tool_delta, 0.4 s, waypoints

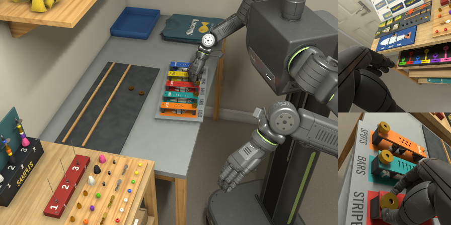R 110 1079 1404, 1 100 0, -62 1 -78, 10, tips 12 24 104, 13 55 105, 6 37 57, -8 34 51, -17 33 46. L 159 770 604, 0 100 0, 90 0 43, 81, tips 13 10 103, 18 -89 104, 3 -90 105, -11 -90 102, -24 -88 86. Base. Camera 1963, -1 67 74, 100 2 0

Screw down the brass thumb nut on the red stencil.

R499500499499500589490t503511497i501488496m500500498r500501497l500500497 L500501500 B500500500
